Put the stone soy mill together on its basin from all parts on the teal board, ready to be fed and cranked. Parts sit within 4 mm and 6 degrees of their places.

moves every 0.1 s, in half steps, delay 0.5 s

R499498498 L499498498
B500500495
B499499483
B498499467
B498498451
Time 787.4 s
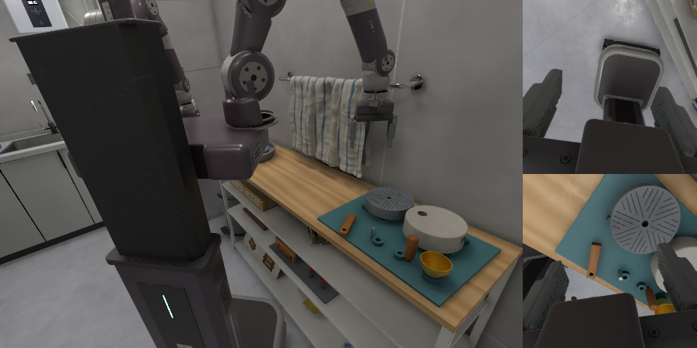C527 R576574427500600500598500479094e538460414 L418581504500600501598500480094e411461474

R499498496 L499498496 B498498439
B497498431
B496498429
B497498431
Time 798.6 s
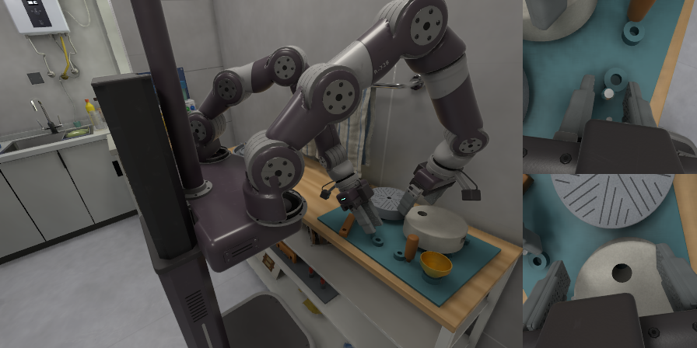C527 R597607392489595529593500537091e562498369 L569619385541579455426500433032e516511420

hold
hold
L498498501
hold
hold
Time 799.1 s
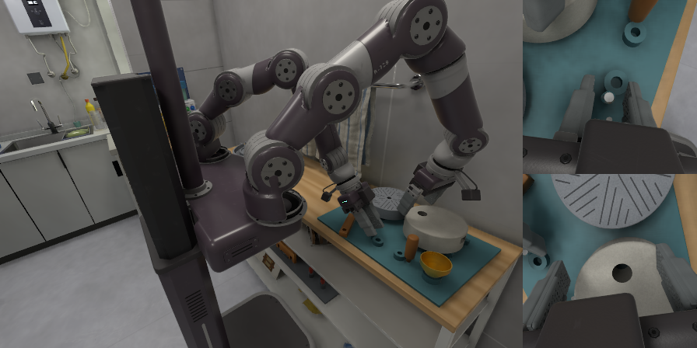C527 R597607392489595529593500537091e562498369 L569620385541579455426500433032e517512420

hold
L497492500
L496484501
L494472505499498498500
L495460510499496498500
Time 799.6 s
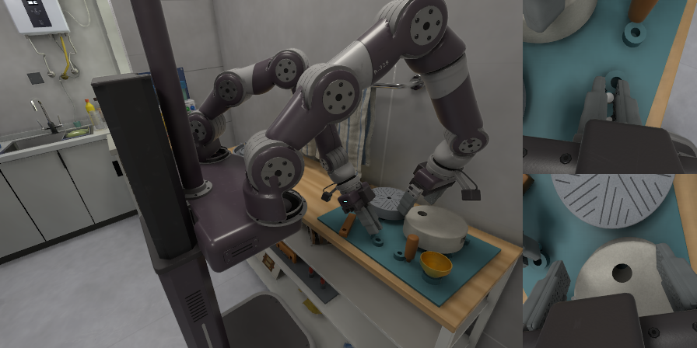C527 R597607392489595529593500537091e562498369 L569620385541579455426500433011e517512420

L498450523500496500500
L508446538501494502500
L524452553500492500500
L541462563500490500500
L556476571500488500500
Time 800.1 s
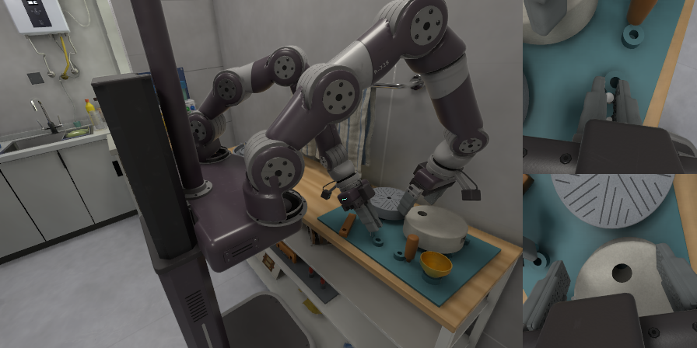C527 R597607392489595529593500537091e562498369 L569617385542579455426500433012e516510420

L565484573500488500500
L568492570500488500500
L563496562502490499500
L552500548502492499500
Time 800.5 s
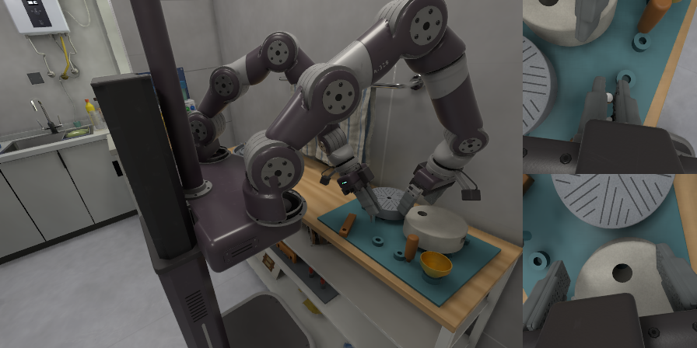C527 R597607392489595529593500537091e562498369 L571607392544579456429500429011e513502425

L537500534502494499500
L521502521
L508502509
L503502503499498498500
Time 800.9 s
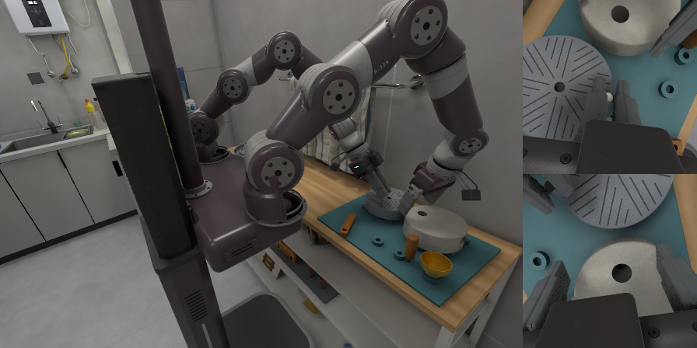C527 R597607392489595529593500537091e562498369 L584604407546579460435499424011e516503434

hold
hold
hold
hold
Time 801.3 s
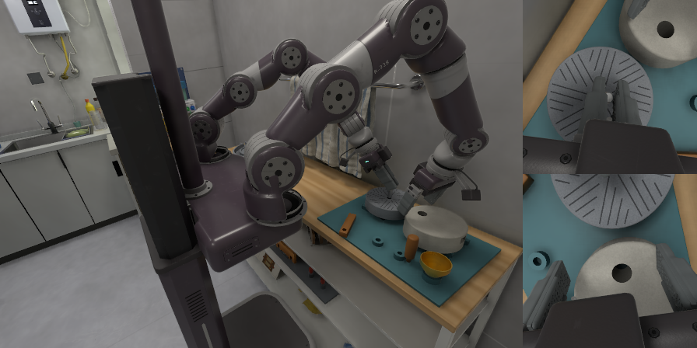C527 R597607392489595529593500537091e562497368 L593604415548579463438500421011e519507438

hold
L496498501
L496502501
L494506502
L494508502
L496508501
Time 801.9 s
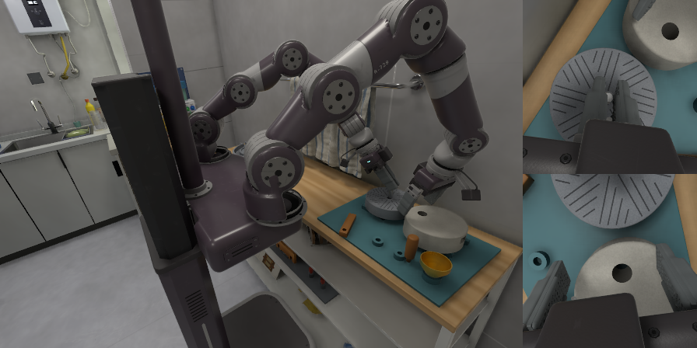C527 R597607392489595529593500537091e562497369 L593605415549579463439500421011e520507438

L496510501501500502500
L497512500
L494518500
L494522500
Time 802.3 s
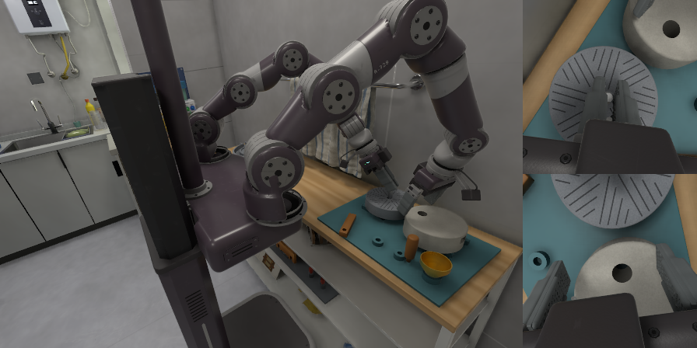C527 R597607392489595529593500537091e562497369 L593606415549579463439500421011e520508438

L494528500
L494530500
L493532501
L493534501
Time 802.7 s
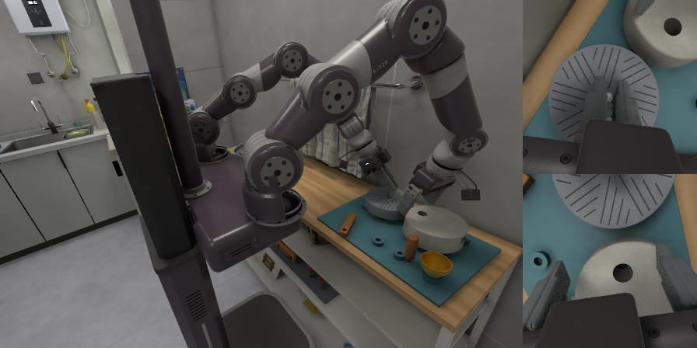C527 R597607392489595529593500537091e562498369 L593607415549579463439501421011e520508438

L492534499502500506500
L490534501
L490538501
L498498501500500500500
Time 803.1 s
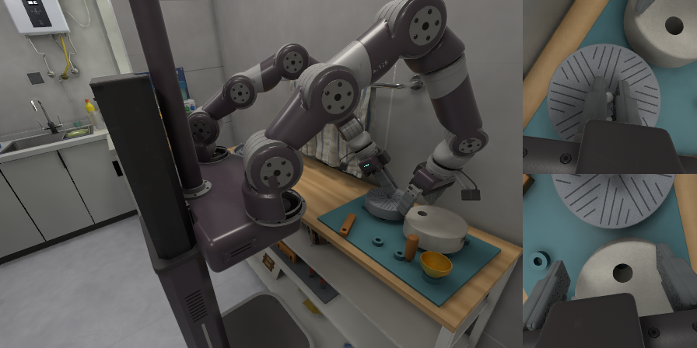C527 R597607392489595529593500537091e562498369 L593608415549578462439501421012e521509438

L497494500501500504500
hold
L497494500
hold
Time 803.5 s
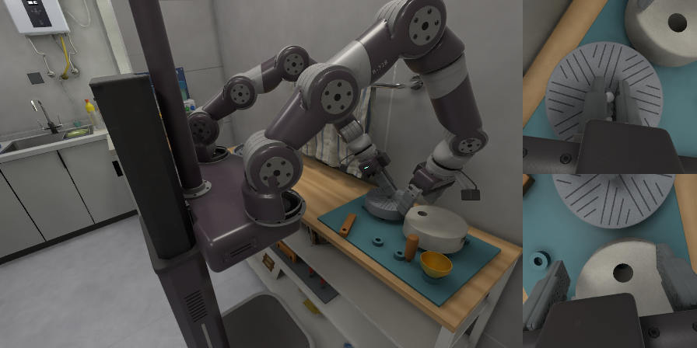C527 R597607392489595529593500537091e562498369 L593610415549578463439501421012e521511438

hold
L493496501501500502500
L493500501
L492506499
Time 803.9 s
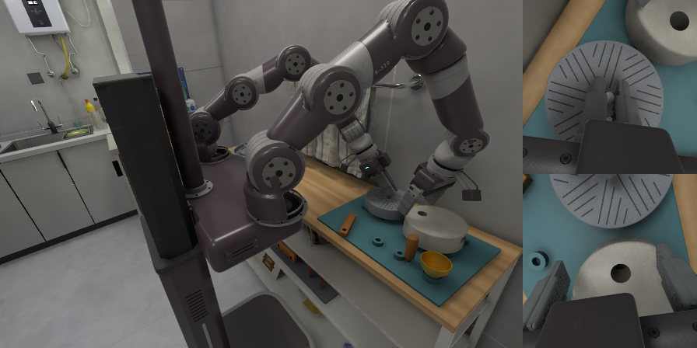C527 R598607392489595529593500537091e562498369 L593610415548580463439500421011e521510438

L490514501
L490520501500500503500
L487528500
L487536500502500506500
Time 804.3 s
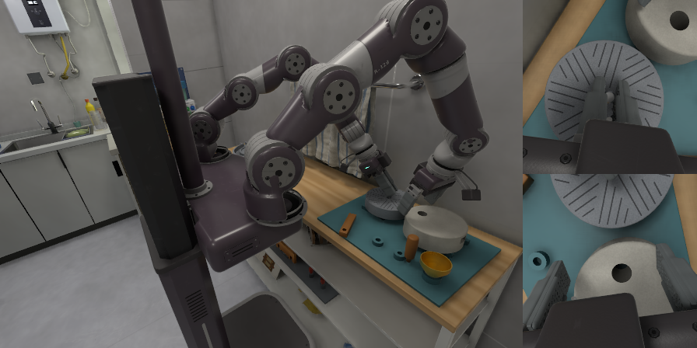C527 R598607392489595529593500537091e561497369 L593610415547580464439500421011e521510438

L484542500
L484544500502500509500
L484542500
hold
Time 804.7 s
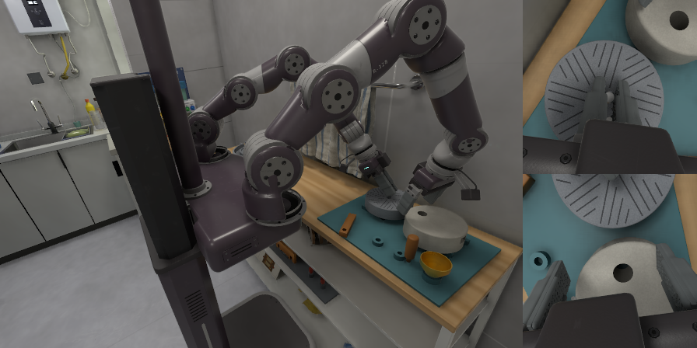C527 R597607392489595529593500537091e562497369 L593610415548580463439501421011e522511438

hold
hold
L484536500
L483538499
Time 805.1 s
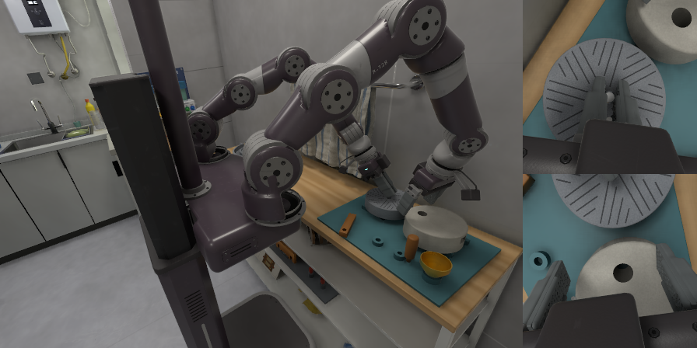C527 R597607392489595529593500537091e562498369 L593611415548580464439501421011e522512438

L482540500502502509500
L480540498
hold
L480536498502500509500
hold
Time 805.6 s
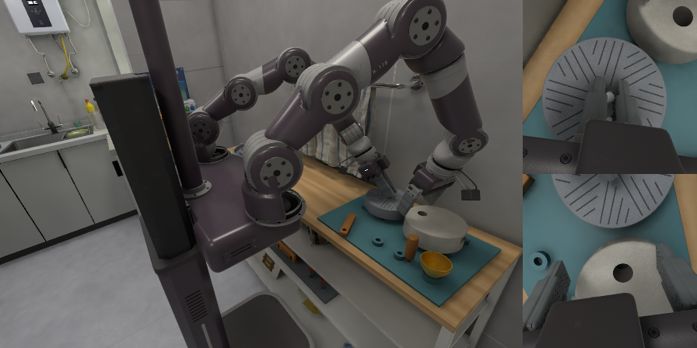C527 R597607392489595529593500537091e562498369 L593612415549579464439501421011e522512438

hold
L482532500
L483526499
L486518499
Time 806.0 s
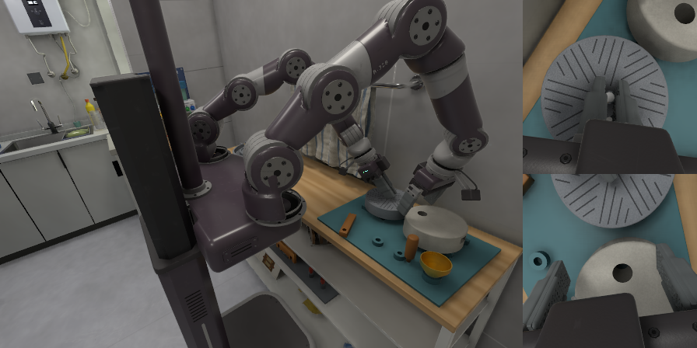C527 R597607392489595529593500537091e562498369 L593613415548580463439501421011e522513438

L489508499
L490502501
L493496501
hold
L494494500500500503521
hold
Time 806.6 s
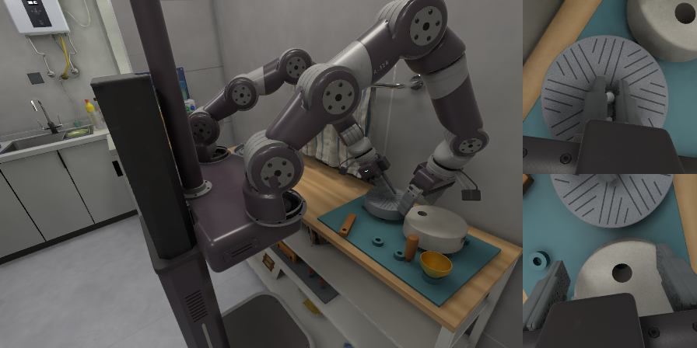C527 R597607392489595529593500537091e562498369 L593613415547580464439501421011e522512438

hold
L496500501
L496498501
L491490505
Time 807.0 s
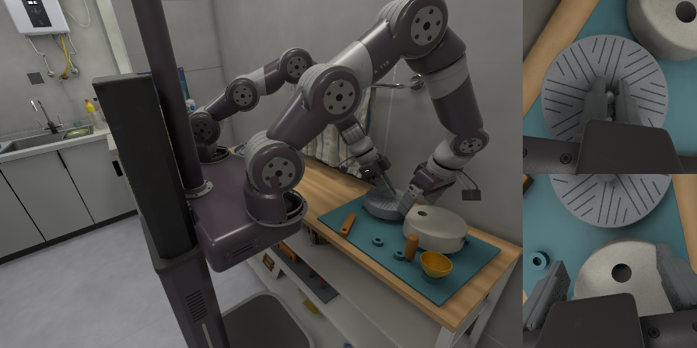C527 R597607392489595529593500537091e561497368 L592613416545582464439500421011e522512438

L485480510
L484474512
L485476510
hold
